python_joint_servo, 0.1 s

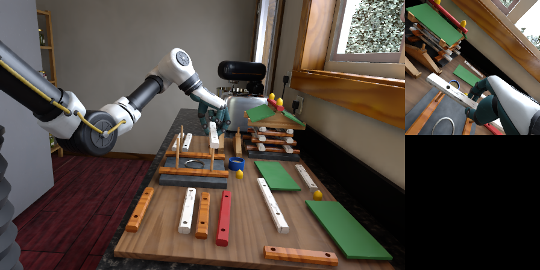R joints 38 8 79 -30 -95 54, 565 -394 154, 3 -7 -100, 40 -91 8, 18, tips 14 30 124, 23 64 125, 6 64 125, -10 44 56, -21 39 54. Torso joints 460. Base. Camera -171 -662 366, 89 36 -28, 40 -92 6
arm.servo_j([0.668, 0.137, 1.371, -0.525, -1.654, 0.941])
arm.gripper.move(0.018)
arm.move_thumb(0.014, 0.030, 0.124)
arm.move_index(0.023, 0.064, 0.125)
arm.move_middle(0.006, 0.064, 0.125)
arm.move_ring(-0.010, 0.044, 0.056)
arm.move_little(-0.021, 0.039, 0.054)
torso.move(0.460)
base.move(0.000, 0.000, 0.000)

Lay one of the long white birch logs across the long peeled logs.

arm.servo_j([0.645, 0.135, 1.350, -0.525, -1.619, 0.965])
arm.gripper.move(0.003)
arm.move_thumb(0.017, 0.053, 0.116)
arm.move_index(0.022, 0.052, 0.121)
arm.move_middle(0.005, 0.052, 0.120)
arm.move_little(-0.020, 0.039, 0.054)
base.move(0.000, 0.000, 0.001)
